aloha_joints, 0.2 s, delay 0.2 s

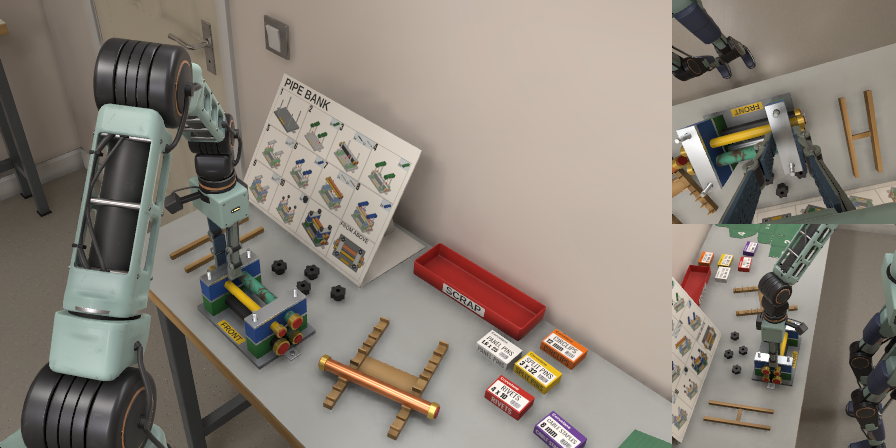R joints -29 38 8 98 -7 44 46, 454 292 104, -1 0 -100, 12 99 0, 30. Torso joints 426. Base. Camera -139 -493 974, 59 51 -63, 66 -75 0
[-0.504, 0.670, 0.131, 1.710, -0.114, 0.776, 0.810, 0.21, 0.426, 0.000, 0.000, 0.000]

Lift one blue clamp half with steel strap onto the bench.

[-0.503, 0.649, 0.134, 1.709, -0.111, 0.797, 0.808, 0.00, 0.426, 0.000, 0.000, 0.000]
